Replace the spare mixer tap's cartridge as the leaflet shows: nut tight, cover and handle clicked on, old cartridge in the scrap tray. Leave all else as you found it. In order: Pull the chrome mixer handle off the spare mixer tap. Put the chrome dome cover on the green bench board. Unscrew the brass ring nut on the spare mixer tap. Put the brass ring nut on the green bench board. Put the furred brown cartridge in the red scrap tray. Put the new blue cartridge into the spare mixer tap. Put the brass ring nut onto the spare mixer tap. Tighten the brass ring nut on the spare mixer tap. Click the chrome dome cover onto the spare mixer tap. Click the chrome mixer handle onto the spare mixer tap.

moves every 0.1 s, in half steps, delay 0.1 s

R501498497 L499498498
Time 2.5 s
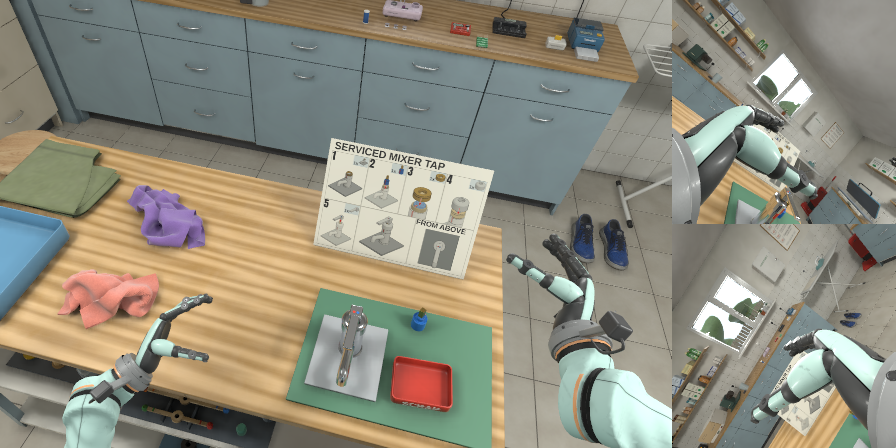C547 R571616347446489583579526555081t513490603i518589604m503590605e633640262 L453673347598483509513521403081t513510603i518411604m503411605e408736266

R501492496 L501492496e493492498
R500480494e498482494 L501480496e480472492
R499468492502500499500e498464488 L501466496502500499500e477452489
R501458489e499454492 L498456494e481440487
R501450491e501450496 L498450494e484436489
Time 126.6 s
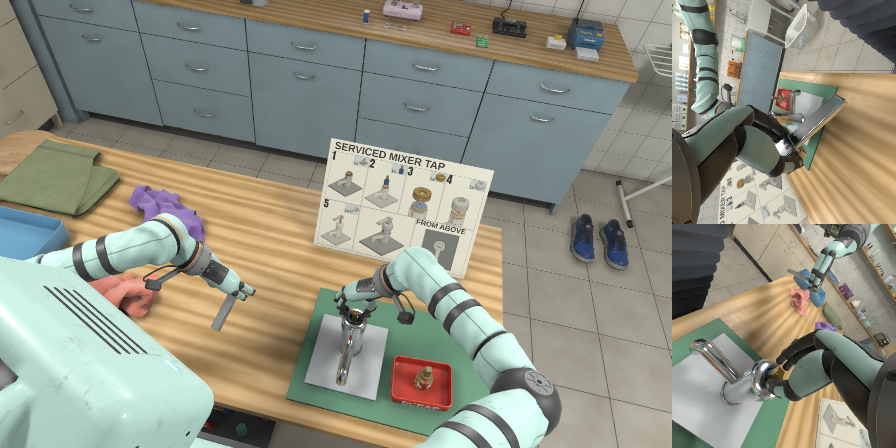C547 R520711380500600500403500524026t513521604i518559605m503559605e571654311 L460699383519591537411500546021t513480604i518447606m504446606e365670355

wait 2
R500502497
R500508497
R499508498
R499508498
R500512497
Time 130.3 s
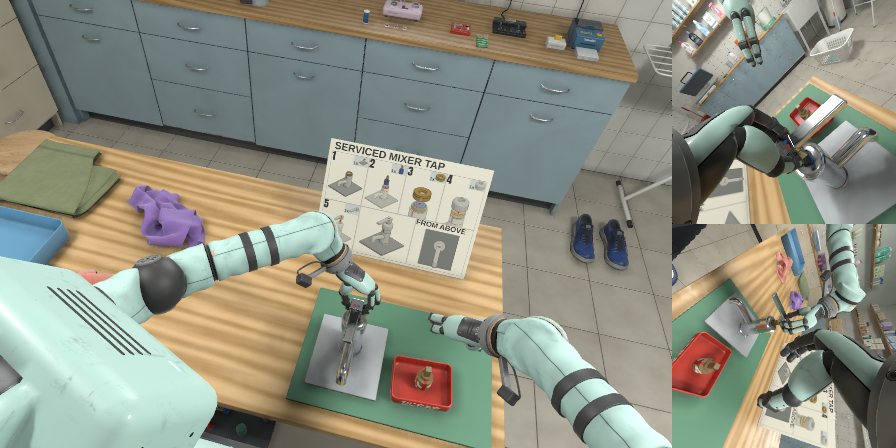C547 R563687354520591536413500548060t513503604i518575605m503576605e585622260 L521705379502600491403504525021t514480604i518447606m504446606e434659358

hold
L499498498500502500500
L500502500498502501500
L500506500497502502500
L500506497
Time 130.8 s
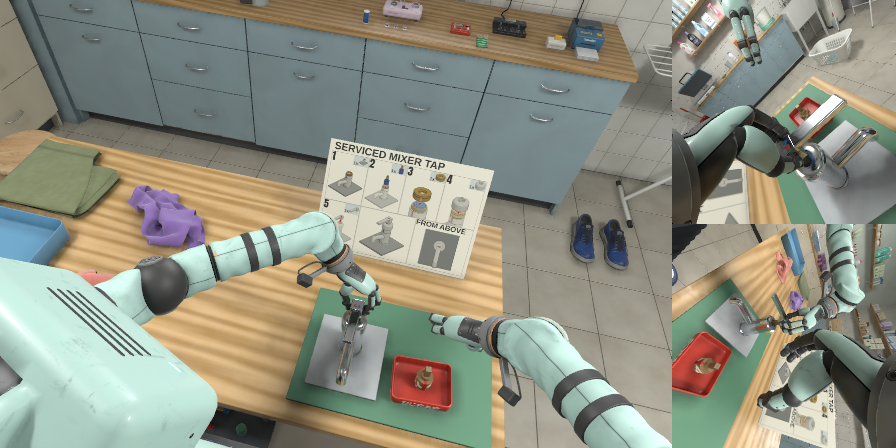C547 R563687354520591536413500549060t513503604i518575605m503576605e585622260 L521705380501600491403503526021t514480604i518447606m504446606e435658357

L498506497e508492497
L498510497e504494499
L496514498e506498498
L497496500e503500498
hold
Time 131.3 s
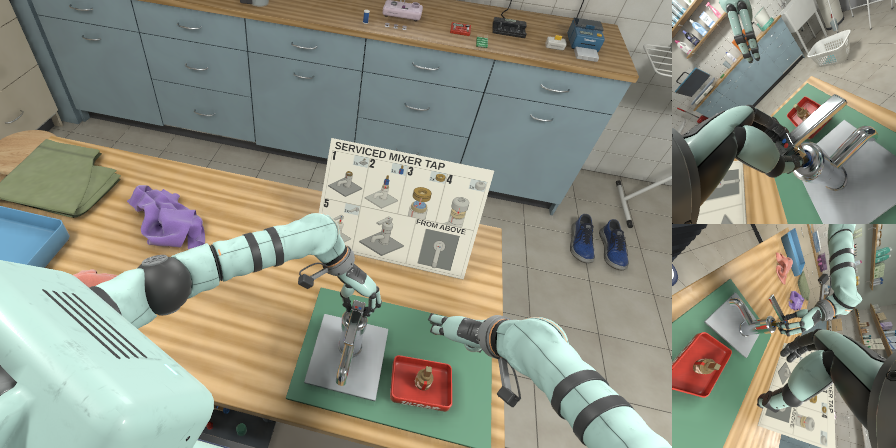C547 R563687353520591537413500548060t513503604i518575605m503576605e585622261 L522707379501600490404503526020t514479604i518447606m504446605e437656356

hold
hold
hold
hold
L496492498
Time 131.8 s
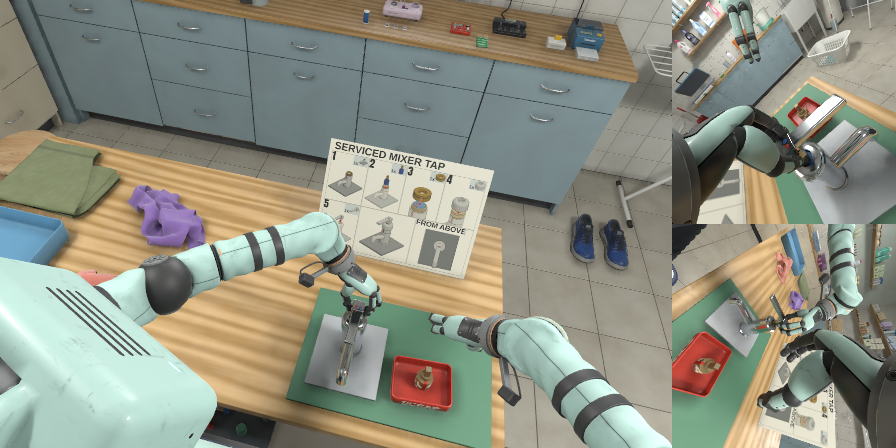C547 R563687354520591536413500549060t513503604i518575605m503576605e585622260 L522706380500600490404503526021t514479604i518447606m504446606e437657356

L496486498
hold
hold
L496494495
hold
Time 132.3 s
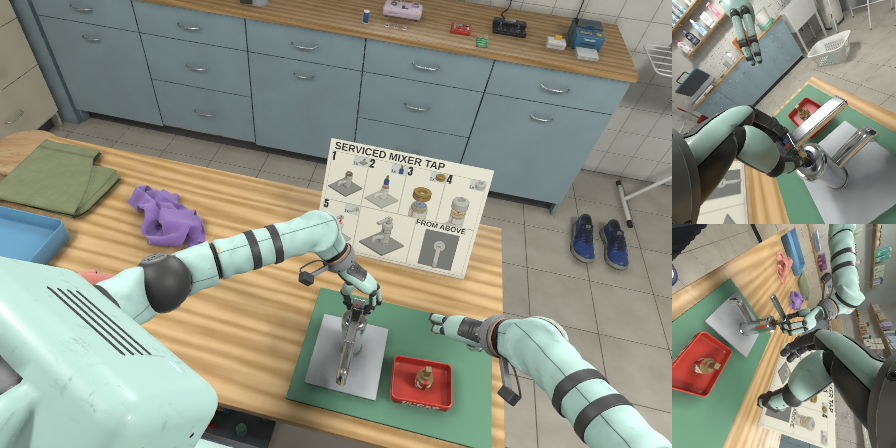C547 R563687354520591536413500549060t513503604i518575605m503576605e585622260 L522705380500600490404503526021t514479604i518447606m504446606e436656357

hold
hold
Lt501479493m500506497
L496496498
L494496499
hold
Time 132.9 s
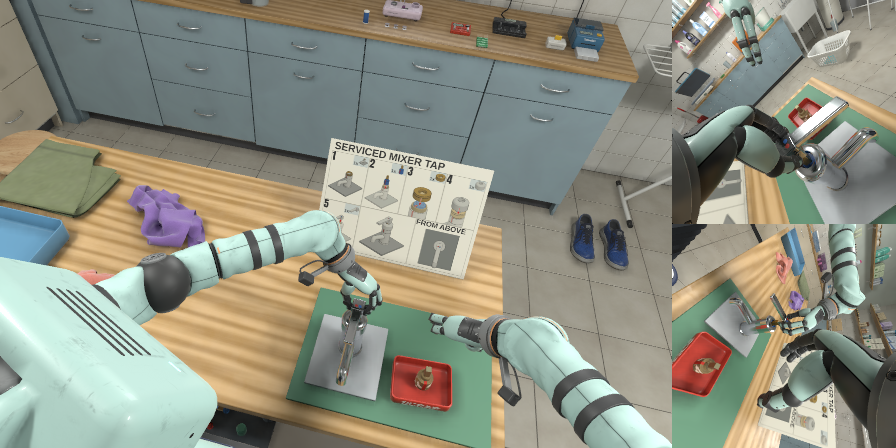C547 R563687354520591536413500549060t513503604i518575605m503576605e585622260 L522705380500600490404503526021t513479604i518447606m504446605e436656357

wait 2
R496494498 L498494497
hold
Re500506500 Le495504511
R499496498e497508500 L495494496e492510516
Re496508498 Le492518516
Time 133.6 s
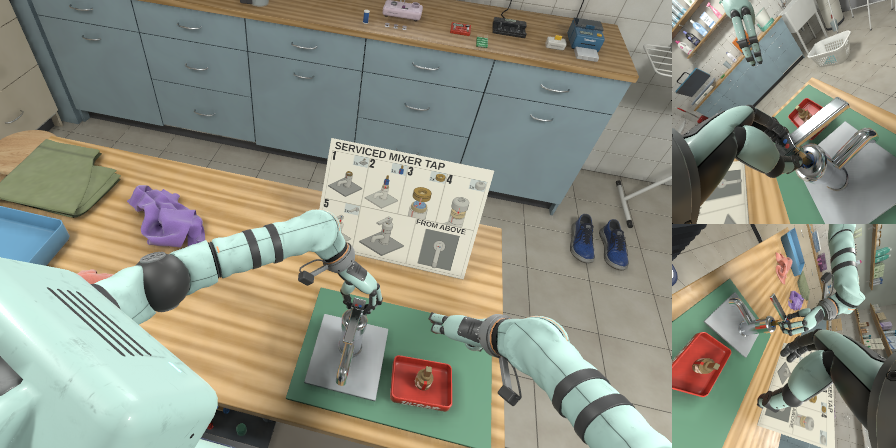C547 R563686353520591537413500549060t513503604i518575605m503576605e585621260 L522705379500600490404503526021t513479604i518447606m504446605e435656358

R497492500e494504499 L497492500e493518515
Re493508497 Le495522516
Re490508497 Le494524519
Re489506498 Le494524519
Re487506499 Le495524521
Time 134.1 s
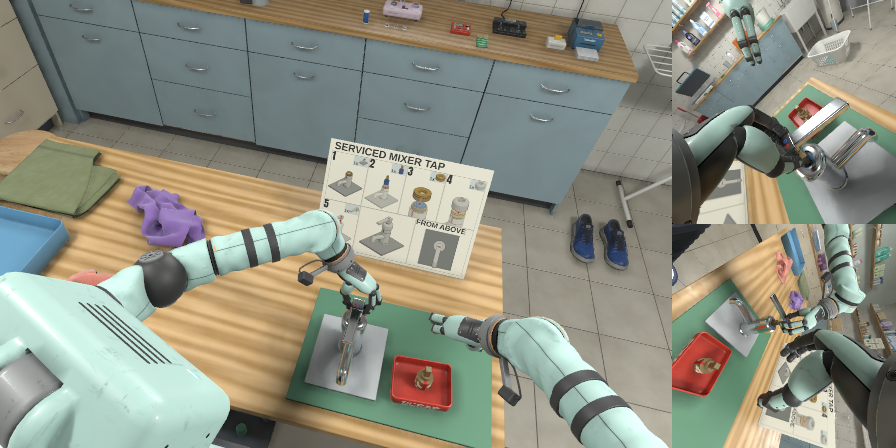C547 R563686354520591536413500549060t513503604i518575605m503576605e583623260 L521705379500600490404503526021t513479604i518447606m504446605e433663363

Re487506499 Le497522520
Re487506499 L496494498500500500500e498524518
Re487508499 L498494497e499522516
R498498497e487510499 L498498497e499520516
Re490510500 Le501516514
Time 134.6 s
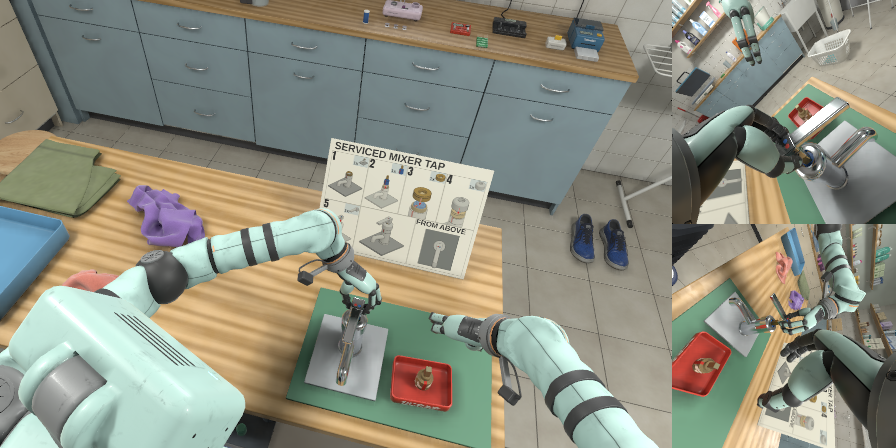C547 R563686354520591536413500549060t513503604i518575605m503576605e579624259 L521705379500600491403503526021t513479604i518447606m504446605e431669369

Re493510500 Le501514512
Re496510501 Le503510508
R496500498 L496498498
hold
hold
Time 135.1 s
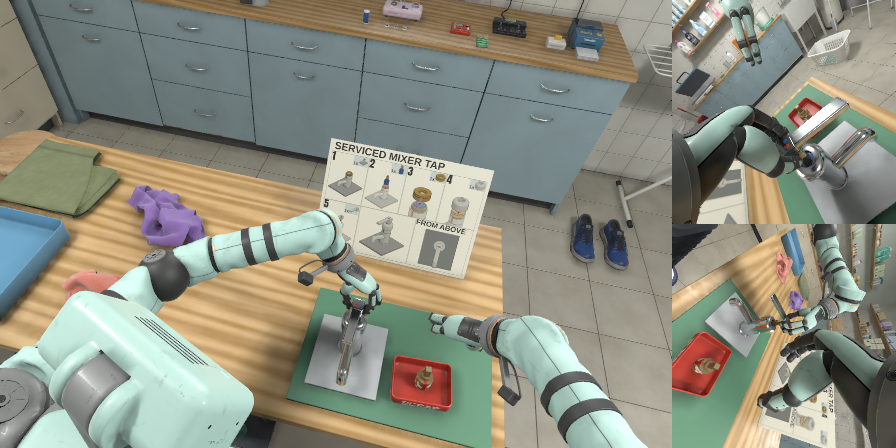C547 R563686354520591536413500549060t513503604i518575605m503576605e576625258 L521705380500600491404503526021t513479604i518447606m504446605e430673372

R498498497
hold
hold
L499500498493502500500
L499502498484504502500
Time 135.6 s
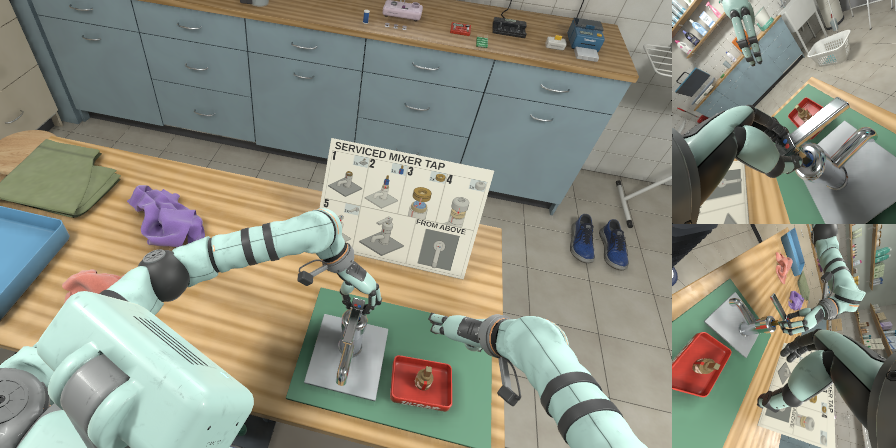C547 R563686354520591537413500549060t513503604i518575605m503576605e576625258 L521705380500599490404503526021t513479604i518447606m504446605e430673372

L499502498481504501500
L499502498484504502500
L499500498491502501500
hold
hold
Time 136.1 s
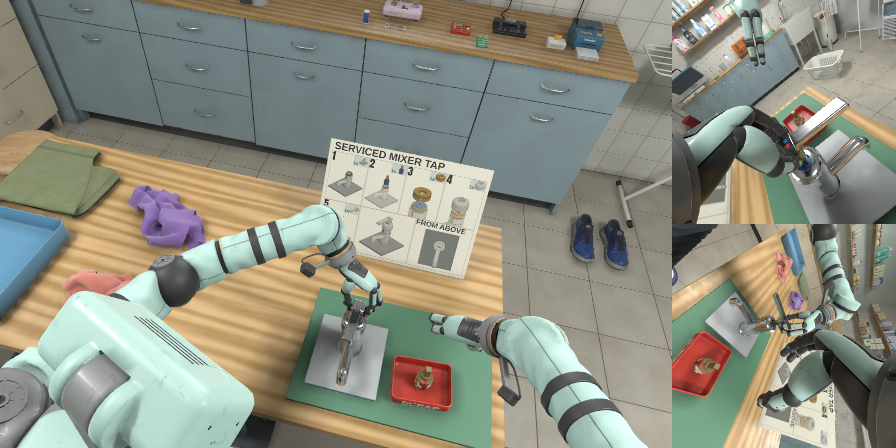C547 R563687354520591536413500549060t513503604i518575605m503576605e576625258 L522706379498597477404505529021t513479604i518447606m504446605e435673369

hold
L495500496502500503500t503479494
L495504496502500506500
L496508498501498504500
L496510498
L496512498
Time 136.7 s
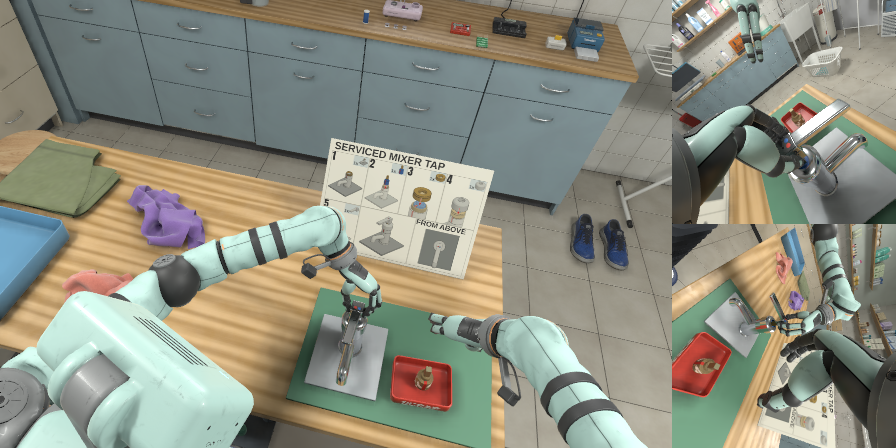C547 R563686353520591537413500549060t513503604i518575605m503576605e576625258 L521707379495597478404502528021t514480604i518447606m504446605e435672369

L497516500
L497496500
hold
hold
hold
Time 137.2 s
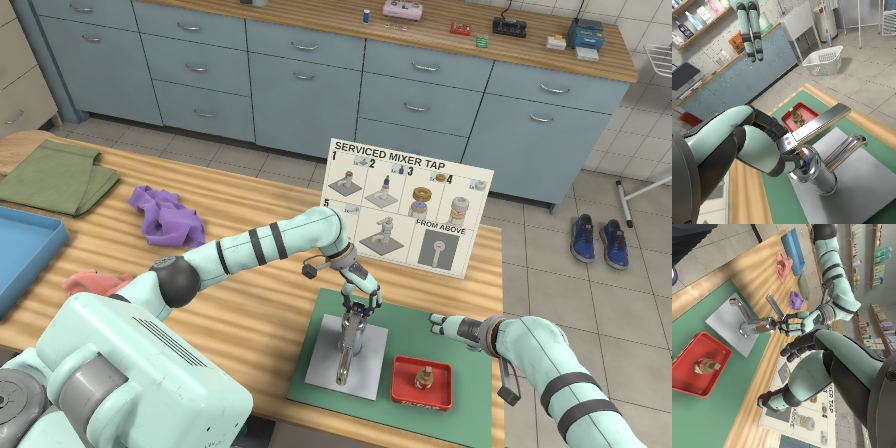C547 R563687354520591536413500549060t513503604i518575605m503576605e576625259 L522707379495597478404501528021t514480604i518446606m504446605e435673369

hold
hold
L496490498
L497486500
hold
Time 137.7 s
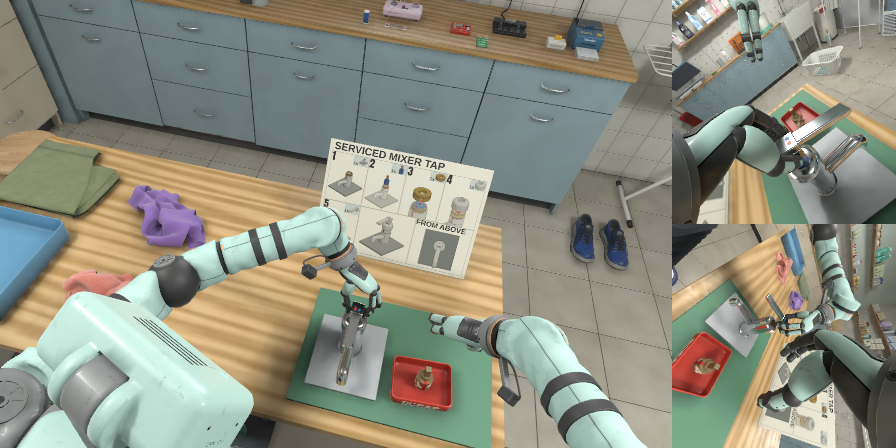C547 R563687354520591536413500549060t513503604i518575605m503576605e576625258 L521706379495597478404502528021t514480604i518446606m504446605e435672369

L496494498
hold
Lt500479493
hold
L497498500493498497500
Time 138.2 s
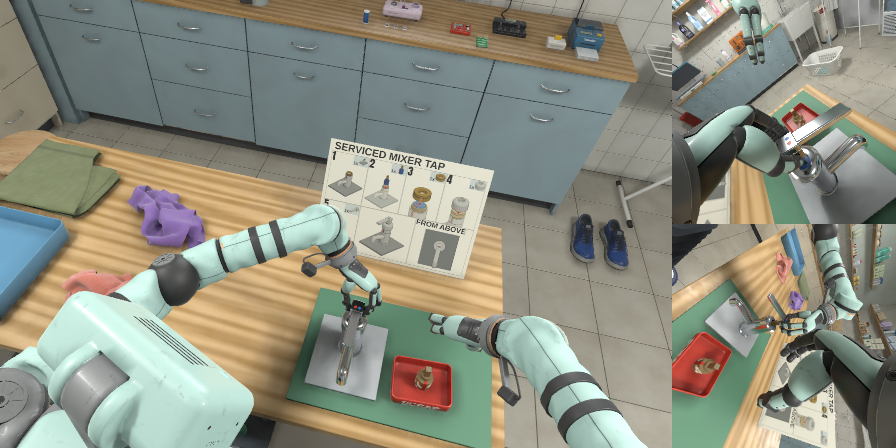C547 R563687354520591536413500549060t513503604i518575605m503576605e576625258 L521705379495597478404502528021t514479604i518446606m504446605e435672369

L496498501486496495500
L496498501485496493500
L494498502486494495500
hold
L496498498
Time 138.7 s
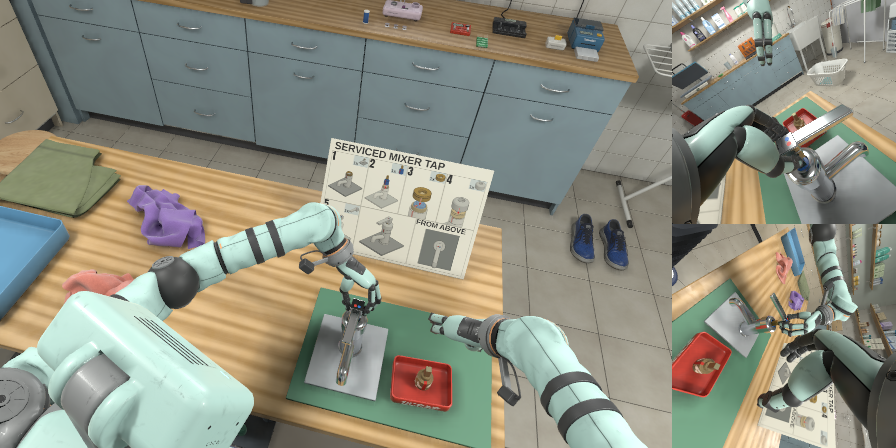C547 R563687354520591536413500549060t513503604i518575605m503576605e576625259 L521706380500595468403508524021t513479604i518446606m504446605e434674369

L498498497499500498500
hold
hold
L496500498
L497506500
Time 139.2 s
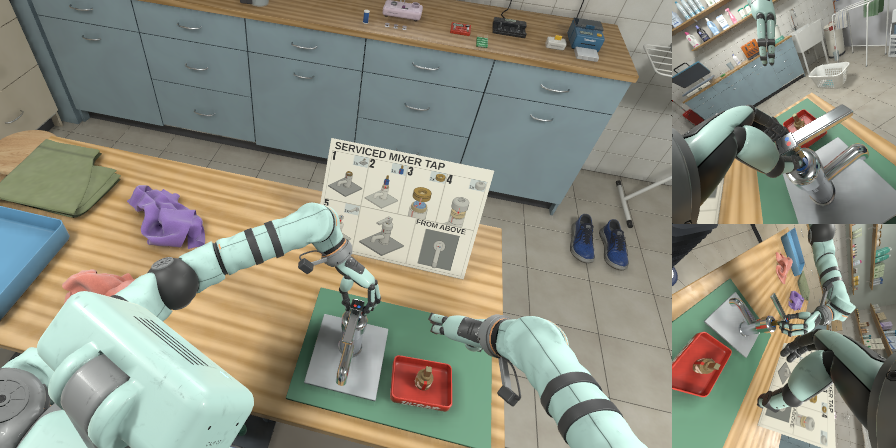C547 R563687354520591536413500549060t513503604i518575605m503576605e576625258 L521706380501594466403509523021t513479604i518446606m504446605e434675369

L499508498
L498506497
L496510498
L499512498
Lt503479493m500506498
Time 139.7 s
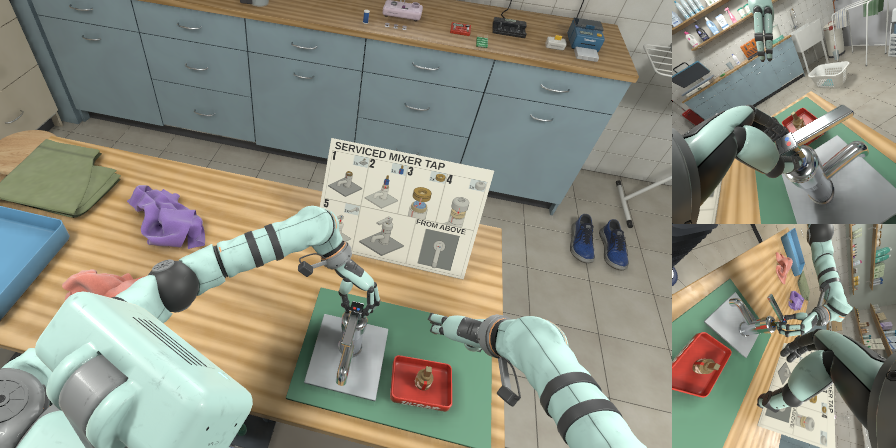C547 R563687354520591536413500549060t513503604i518575605m503576605e576625259 L521709380501594466403509523021t513479604i518447606m504446605e434676369

L496498498
hold
hold
Lt502483496i499511497m500504499
L496498498t500494499i500504499m500501500
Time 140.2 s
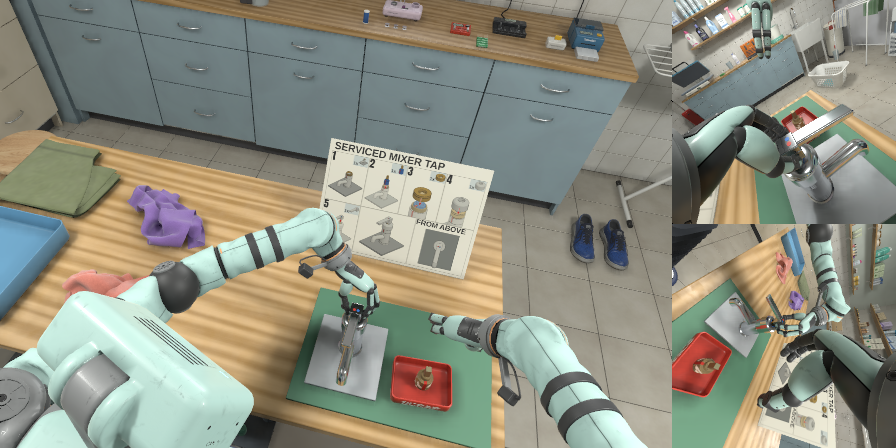C547 R563687354520591536413500549060t513503604i518575605m503576605e576625259 L521709380501594467403509523021t513480604i518447606m504446605e434677369

Lt500501500i500499500m500499500
L498498497503500500500t500501500i500499500m500499500
L496496495512500499500t500501500i500498500m500498500
L495496494522500499500t500502500i500498500m500497500
L495496494529500499500t500505500i500493500m500494500
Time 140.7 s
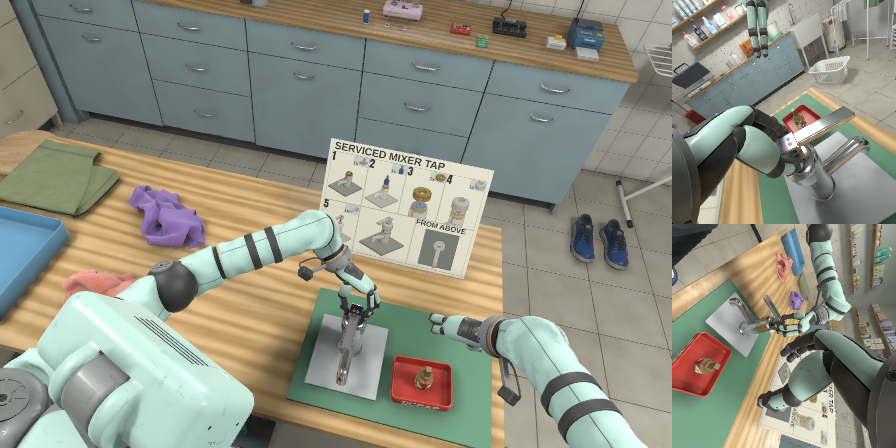C547 R563687354520591536413500549060t513503604i518575605m503576605e576625259 L521710379501596472403508524026t513482605i518444606m504444605e433677369

L495494494532498499500t500509500i500488500m500489500
L494494492533498498500t500506500i500490499
L494494492532500499500t500494500i499507499m499505500
L495496494527500500500t500486500i499514499m499513500
L496496495522500499500t500486500
